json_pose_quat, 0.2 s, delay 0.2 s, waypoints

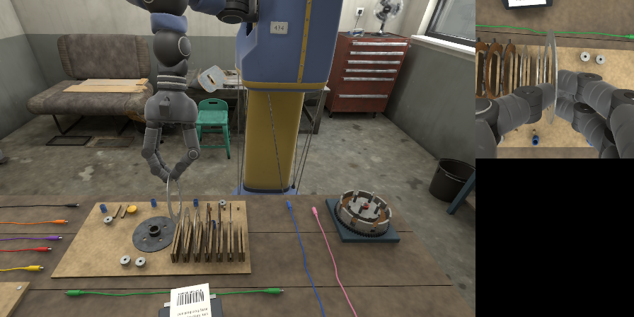R 791 -346 236, 39 -4 -92, 3 -100 5, 0, tips 0 -9 174, 15 8 178, -15 8 178. Base. Camera 1229 -189 579, -82 -1 -57, -2 100 1
{"arm": {"position": [0.791, -0.346, 0.236], "rotation": [0.023, 0.979, 0.020, 0.200], "gripper": 0.000, "thumb": [0.000, -0.009, 0.174], "index": [0.015, 0.008, 0.178], "middle": [-0.015, 0.008, 0.178]}, "base": [0.000, 0.000, 0.000]}

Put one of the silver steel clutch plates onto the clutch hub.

{"arm": {"position": [0.779, -0.286, 0.306], "rotation": [-0.057, 0.983, 0.016, 0.174], "thumb": [0.000, 0.014, 0.161], "index": [0.015, -0.012, 0.167], "middle": [-0.015, -0.012, 0.167]}, "base": [0.000, 0.000, 0.001]}
